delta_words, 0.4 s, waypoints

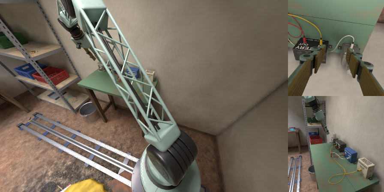R -481 415 958, 12 92 38, -94 -2 35, 60. Base. Camera 628, 0 70 71, 100 0 0

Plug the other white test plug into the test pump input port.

R right 35 up 71 near 53 tipnear 1 tipright 1 B500500500
